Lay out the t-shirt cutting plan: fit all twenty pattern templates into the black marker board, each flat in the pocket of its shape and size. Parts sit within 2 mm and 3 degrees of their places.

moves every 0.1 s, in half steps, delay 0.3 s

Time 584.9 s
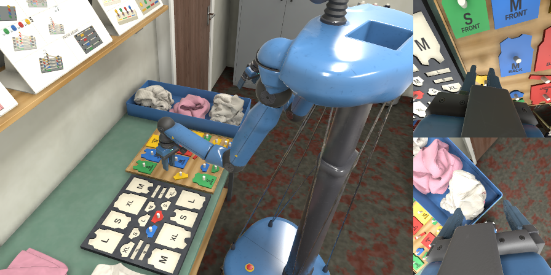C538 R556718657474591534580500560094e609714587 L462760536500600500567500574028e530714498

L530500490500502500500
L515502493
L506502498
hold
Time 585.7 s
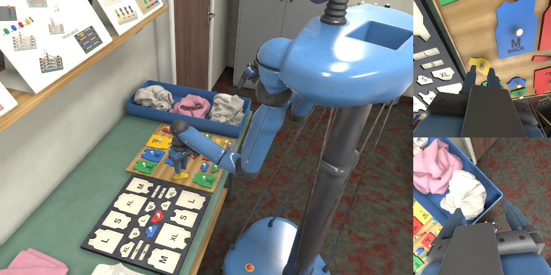C538 R556718657474591534580500560094e609714587 L475761532500600500569500572028e542717492

hold
L500510500
L500520500
L502524499
L500522500500500500472
L500516500
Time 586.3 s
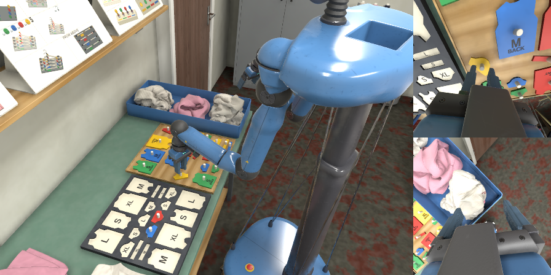C538 R556718657474591534580500560094e609714587 L474761532500600500569500572028e542717492

L500512500
hold
hold
hold
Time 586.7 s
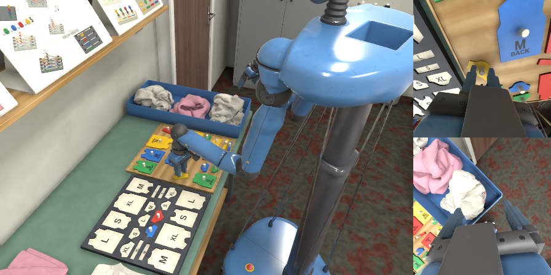C538 R556718657474591534580500560094e609714587 L474766532500600500569500572020e543717491

hold
L502492499
L502482499
L500468500
L499462498
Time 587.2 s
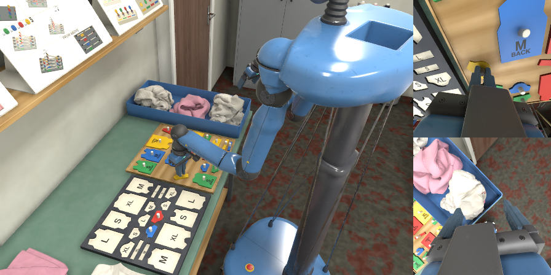C538 R556718657474591534580500560094e609714587 L475766532500600500569500572011e543717491

L495466491500498500500
L490476480500494500500
L480484457500488500500
L471490436500482500500
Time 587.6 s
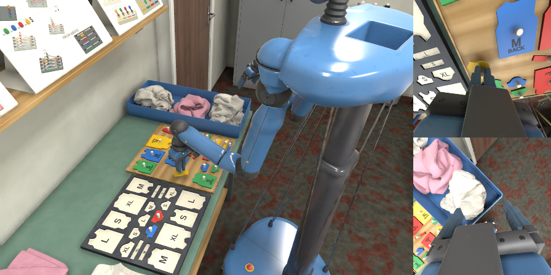C538 R556718657474591534580500560094e609714587 L474760531500600500569500572011e542717492

L461494416500476500500
L454496401498472501500
L451498397497470500500
L451500397497470500500
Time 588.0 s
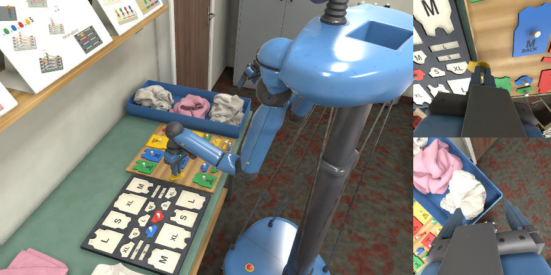C538 R556718657474591534580500560094e609714587 L469756520500600501560499580011e541717491

L452500395498470501500
L452500395498470501500
L452500395498470501500
L449500395498470501500
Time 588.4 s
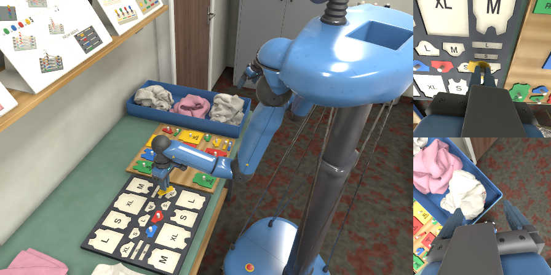C538 R556718657474591534580500560094e609714587 L459756497500600500541500591011e536716488

L449498395500470500500
L451498397500470500500
L451500397498470501500
L451502397497470500500
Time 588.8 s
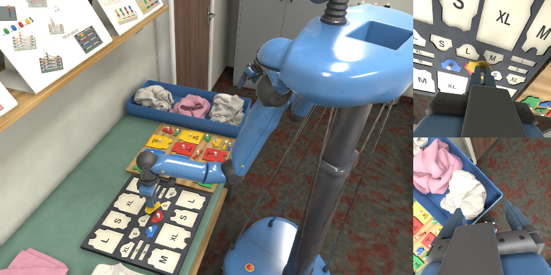C538 R556718657474591534580500560094e609714587 L448756474500600500519500598011e527714483

L454502401498472501500
L459502411498474501500
L467504427498478501500
L474506447498484501500
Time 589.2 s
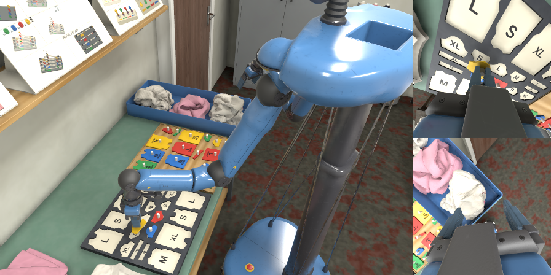C538 R556718657474591534580500560094e609714587 L437757451500600500496500600011e515709474

L484506469500490500500
L491502485
L498502494
hold
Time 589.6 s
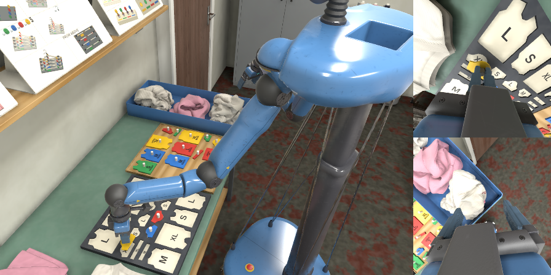C538 R556718656474591534580500560094e609714587 L431758436500600500481500598011e506702466

hold
hold
hold
hold
L500498500
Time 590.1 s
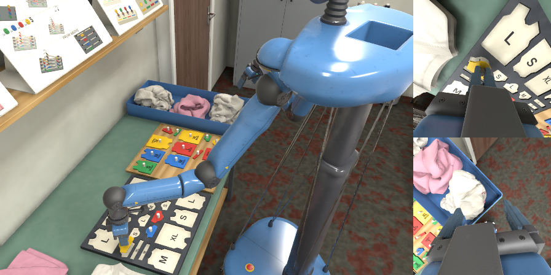C538 R556718657474591534580500560094e609714587 L430758435500600500480500598011e504701465

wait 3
L502510499
L502520499500498500500
L502522499
L502522499
L500518500
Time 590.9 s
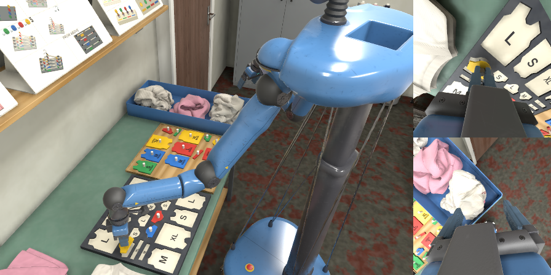C538 R556718657474591534580500560094e609714587 L430760435500600500480500598011e504701465

L500512500
L500508500
L500508500500500500517
hold
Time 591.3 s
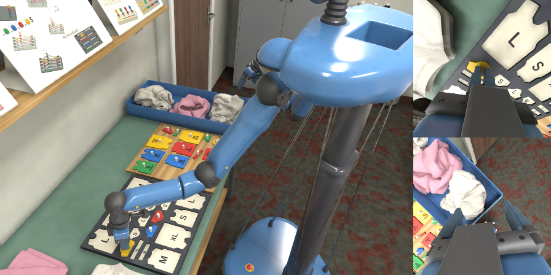C538 R556718656474591534580500560094e609714587 L430764435500600500479500598011e504701465

hold
hold
hold
hold
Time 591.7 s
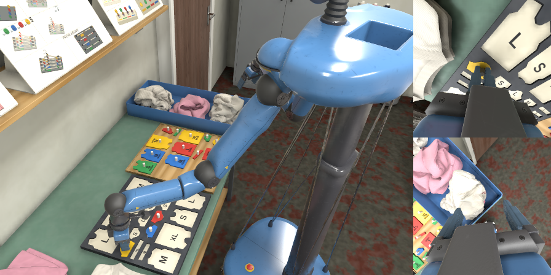C538 R556718657474591534580500560094e609714587 L430766435500600500479500598011e504700465

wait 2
L501492502
L501486502
L502480499
L501474502
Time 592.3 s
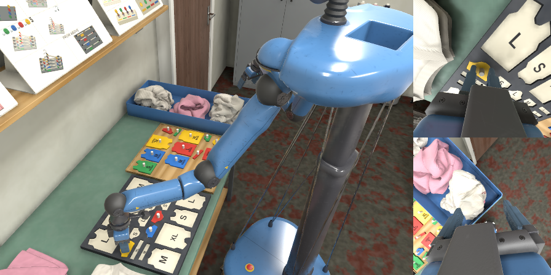C538 R556718657474591534580500560094e609714587 L430766435500600500479500598028e504700465

L500476510
L500482526
L499488548
L501492573
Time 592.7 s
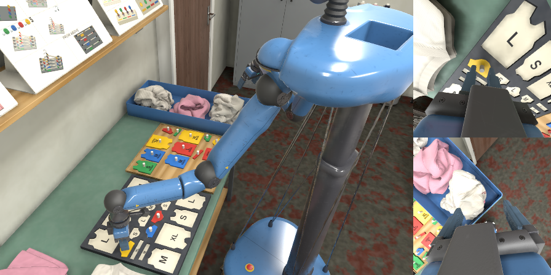C538 R556718656474591534580500560094e609714587 L430761435500600500479500598028e504701465

L503496596
L501498613
L501498620
L502500620
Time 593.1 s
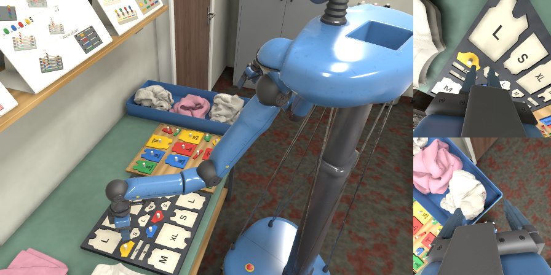C538 R556718656474591534580500560094e609714587 L430758445500600500479500598028e506703470

L502500620
L501500620
L500500618
L500500618
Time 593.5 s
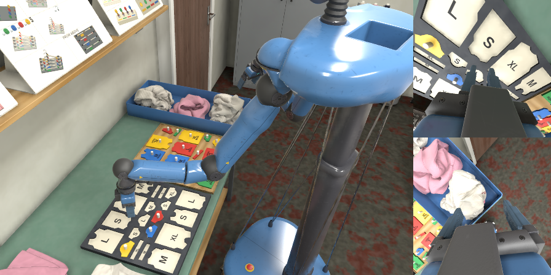C538 R556718657474591534580500560094e609714587 L430758472500600500479500598028e509706480

L501500620
L503498619
L503500619
L500500618
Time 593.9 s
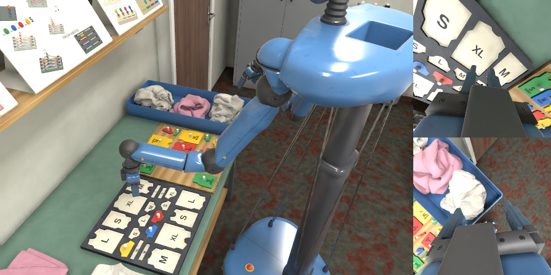C538 R556718656474591534580500560094e609714587 L430758498500600500479500598028e509706490

L501502613
L501504603
L501506583
L501504560
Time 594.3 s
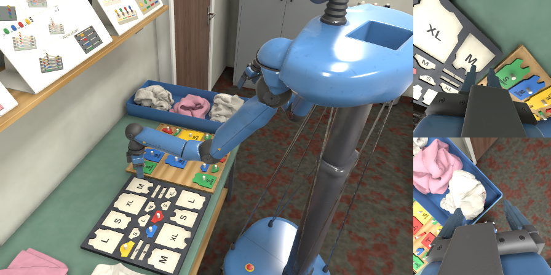C538 R556718657474591534580500560094e609714587 L431758525500600500479500598028e506703500

L500504536
L499504518
L500502507
hold
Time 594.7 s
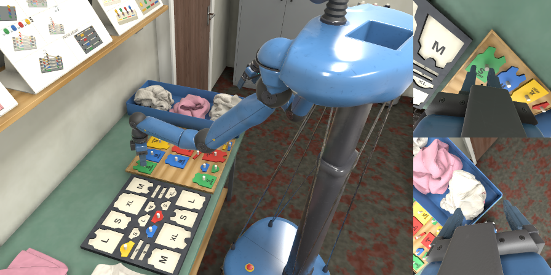C538 R556718657474591534580500560094e609714587 L431760544500600500479500598028e502698510

hold
hold
hold
hold
hold
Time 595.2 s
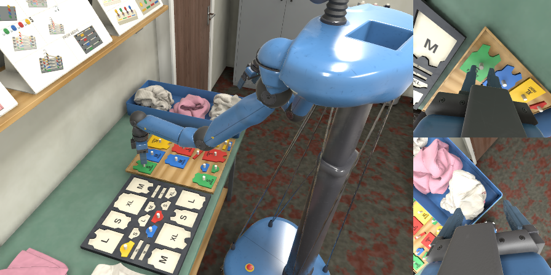C538 R556718657474591534580500560094e609714587 L431760547500600500479500598028e502697511

L499510498
L499520498
L499524498
L500524500500502500472
L502518499
L502510499
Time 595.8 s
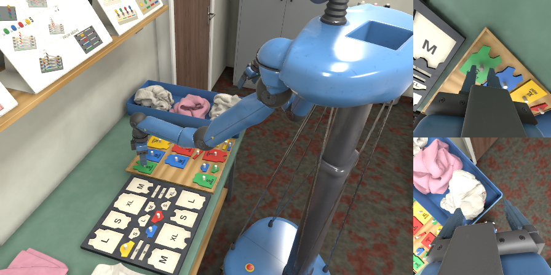C538 R556718657474591534580500560094e609714587 L430763546500600500479500598028e502697511

L502504499
hold
L500500500
hold
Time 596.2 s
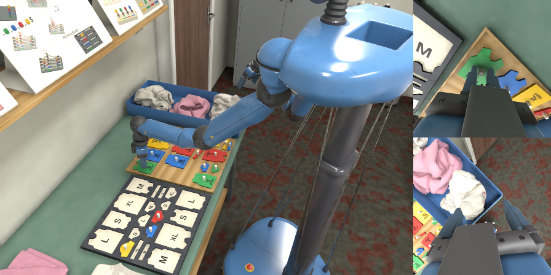C538 R556718657474591534580500560094e609714587 L430767546500600500480500598017e501697511

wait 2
L500490500
L500480500
L500468500
L502462499
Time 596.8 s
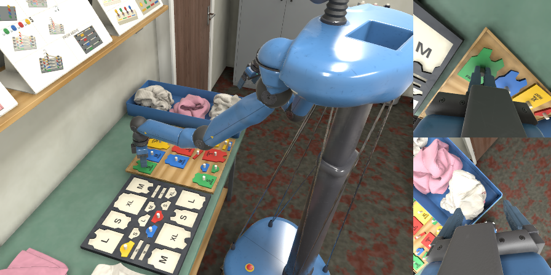C538 R556718657474591534580500560094e609714587 L430767546500600500480500598011e501697511

L507466490
L516474478
L530484457
L542490437
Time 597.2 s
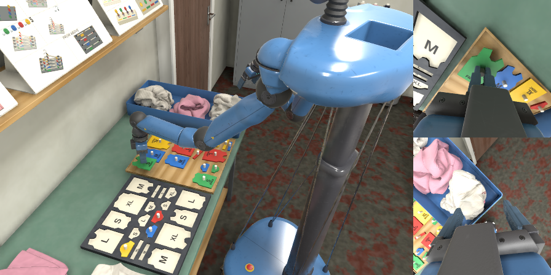C538 R556718657474591534580500560094e609714587 L431760546500600500480500598011e502697511

L555496415
L567498400
L572500394
L572500394
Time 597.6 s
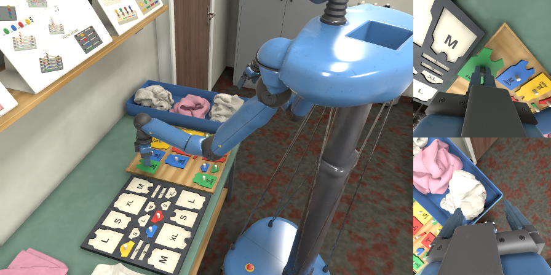C538 R556718657474591534580500560094e609714587 L438756535500600501480499598011e509704504

L572500394
L569500394
L569502394
L571504395
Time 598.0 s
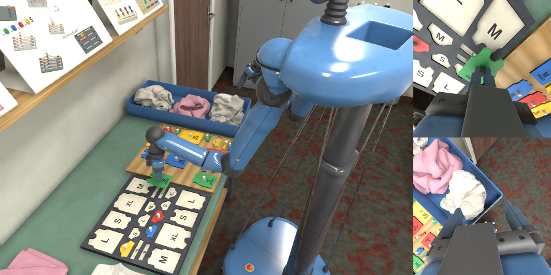C538 R556718656474591534580500560094e609714587 L454756511500600501480499598011e527714492

L569504399
L562506407
L548508425
L534508446
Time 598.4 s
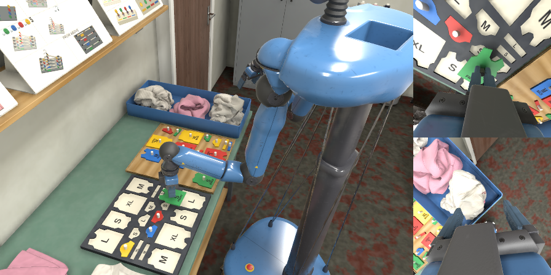C538 R556718656474591534580500560094e609714587 L470756488500600501480499598011e545718486

L522508466
L511506481
L504502492
hold
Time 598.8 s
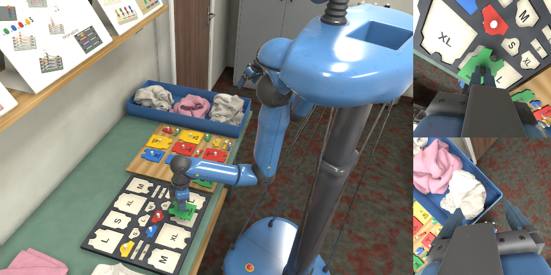C538 R556718656474591534580500560094e609714587 L480758474500600501480499598011e556718485

hold
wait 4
L500510500
L500522500
L500524500
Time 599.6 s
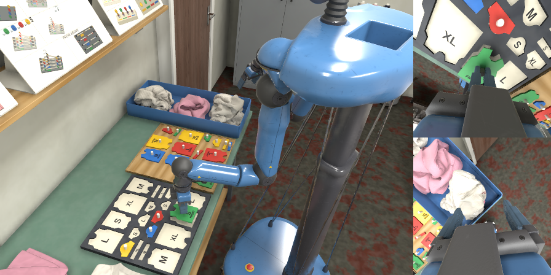C538 R556718657474591534580500560094e609714587 L481758472500600500480500598011e557718486

L500522500
L500518500
L500514500
L501510502
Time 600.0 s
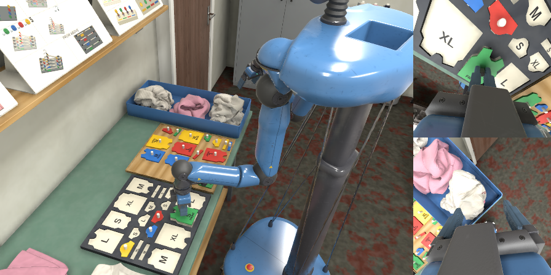C538 R556718657474591534580500560094e609714587 L481762472500600500480500598011e558718486

L500508500500500500517
hold
hold
hold
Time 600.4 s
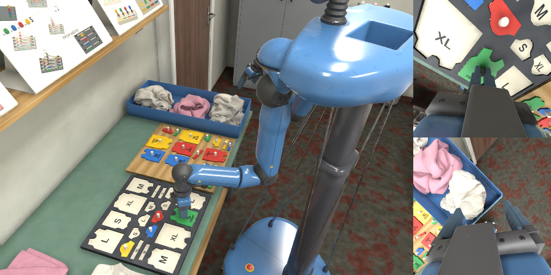C538 R556718657474591534580500560094e609714587 L481766472500600500480500598011e559718486

hold
hold
hold
hold
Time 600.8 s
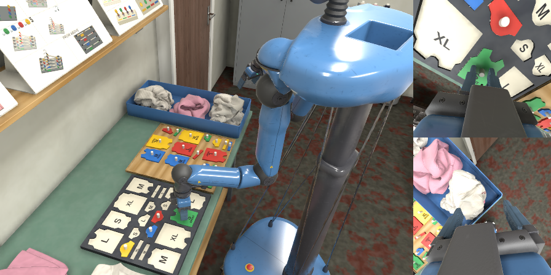C538 R556718657474591534580500560094e609714587 L481766472500600500480500598028e558718486

L500494500
L500486500
L500478500
L501474502500498500500
L505476509500496500500
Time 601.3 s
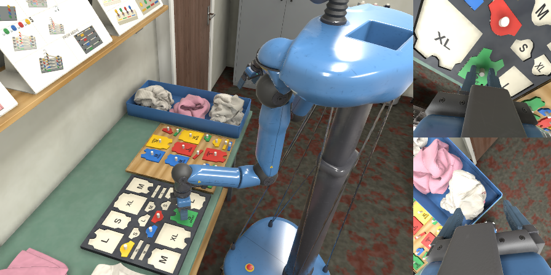C538 R556718657474591534580500560094e609714587 L481765472500600500480500598028e558718486

L510480523500492500500
L517486545500484500500
L526490566500476500500
L533494588500470500500
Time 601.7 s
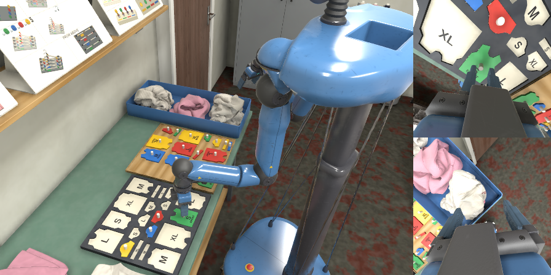C538 R556718656474591534580500560094e609714587 L481760474500600500478500597028e558718486

L539498604500464500500
L543500611501462502500
L543500611501462502500
L541504605502462499500
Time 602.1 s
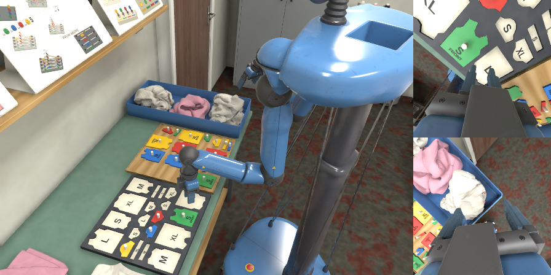C538 R556718657474591534580500560094e609714587 L487758490500600499459501591028e564717485

L536506596502466499500
L529506576503472500500
L521506557503480500500
L514506535502488499500
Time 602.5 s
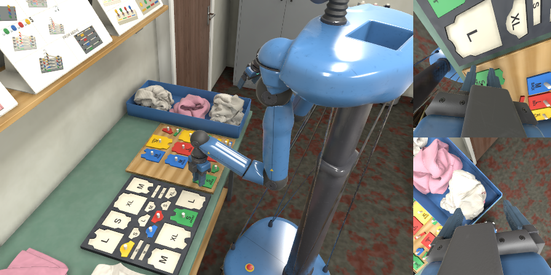C538 R556718656474591534580500560094e609714587 L497759514500600499435501576028e566717479

L507506520502494499500
hold
hold
hold
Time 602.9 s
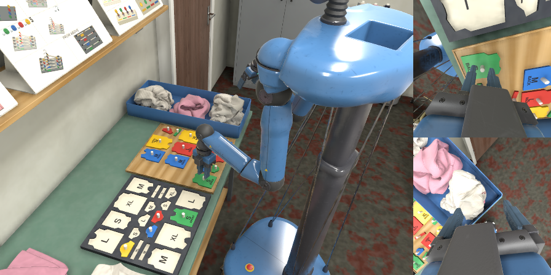C538 R556718657474591534580500560094e609714587 L501760525500600499425501566028e563717478

hold
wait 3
L501510502500498500500
L501522502
L501524502
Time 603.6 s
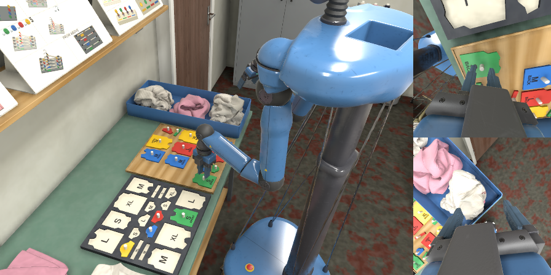C538 R556718657474591534580500560094e609714587 L501760526500600500425500566028e563717478

L500522500500500500472
L500518500
L500512500
hold
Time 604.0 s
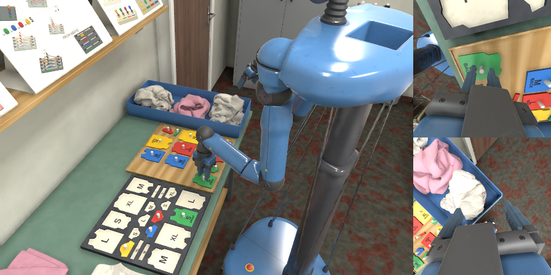C538 R556718657474591534580500560094e609714587 L501764526500600500424500565028e563717477

hold
hold
hold
hold
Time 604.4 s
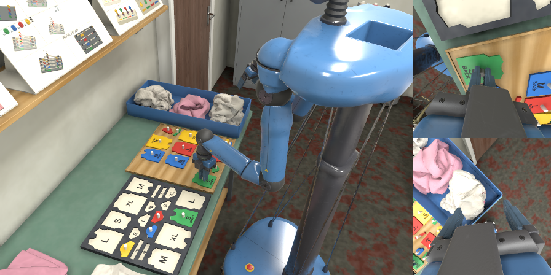C538 R556718657474591534580500560094e609714587 L501767526500600500424500565011e563717477

L500490500
L500480500
L500468500
L499462498500502500500
L494466495500508500500
L484476489500516500500
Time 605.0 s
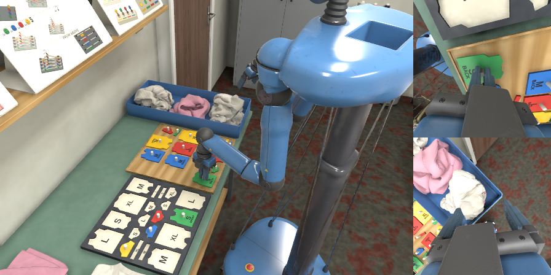C538 R556718657474591534580500560094e609714587 L501765526500600500424500565011e563717477

L470484480500530500500
L457490470500546500500
L441494460500562500500
L431498452498572501500
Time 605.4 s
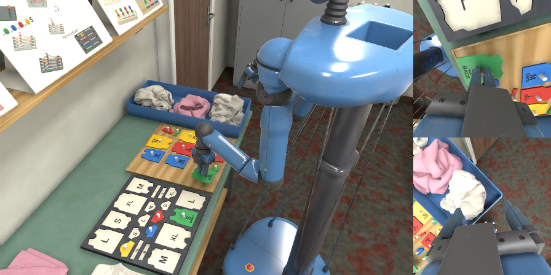C538 R556718657474591534580500560094e609714587 L499758525500600500429500570011e562717479

L427498451498576501500
L425498449498578501500
L425500449498578501500
L425500449498578501500
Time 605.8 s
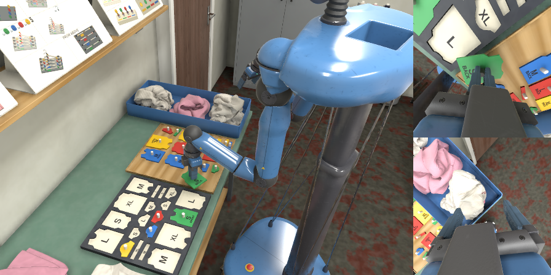C538 R556718657474591534580500560094e609714587 L487757516500600500466500594011e557718483

L425498449500578500500
L425498449500578500500
L427500451498578501500
L427500451498578501500
